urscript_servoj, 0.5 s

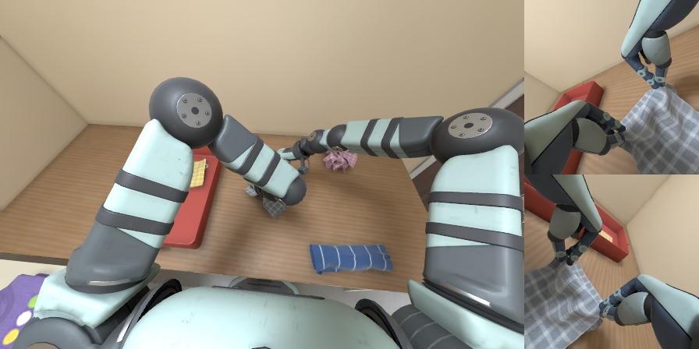R joints 117 18 37 92 5 -19 -64, 525 -29 99, -11 5 -99, 46 89 0, 0, tips 11 35 105, 19 39 105, 5 43 104, -8 37 47. L joints 124 -13 54 112 72 1 74, 438 35 99, 9 -9 -99, -71 -70 0, 0, tips 13 -32 104, 23 -41 105, 4 -43 103, -8 -36 47. Torso joints 716. Base. Head 5 55. Camera 127 6 638, 57 5 -82, 9 -100 0
servoj([2.0403, 0.3080, 0.6411, 1.6042, 0.0880, -0.3257, -1.1089]) # right
rq_move(255) # right
set_thumb([0.011, 0.035, 0.105]) # right
set_index([0.019, 0.039, 0.105]) # right
set_middle([0.005, 0.043, 0.104]) # right
set_ring([-0.008, 0.037, 0.047]) # right
servoj([2.1582, -0.2280, 0.9358, 1.9621, 1.2640, 0.0201, 1.2961]) # left
rq_move(255) # left
set_thumb([0.013, -0.032, 0.104]) # left
set_index([0.023, -0.041, 0.105]) # left
set_middle([0.004, -0.043, 0.103]) # left
set_ring([-0.008, -0.036, 0.047]) # left
set_torso([0.716])
set_base([0.000, 0.000, 0.0000])
set_head([0.0878, 0.9606])

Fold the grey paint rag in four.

servoj([2.2209, 0.3399, 0.6981, 1.7130, 0.1875, -0.3068, -0.9189]) # right
set_thumb([0.015, 0.056, 0.095]) # right
set_index([0.016, 0.029, 0.100]) # right
set_middle([0.004, 0.035, 0.100]) # right
set_ring([-0.008, 0.036, 0.047]) # right
servoj([2.3420, -0.0634, 1.0379, 2.0806, 1.2666, -0.0370, 1.1060]) # left
set_thumb([0.015, -0.053, 0.096]) # left
set_index([0.017, -0.031, 0.100]) # left
set_middle([0.004, -0.037, 0.100]) # left
set_ring([-0.008, -0.035, 0.047]) # left
set_base([0.000, 0.000, -0.0004])
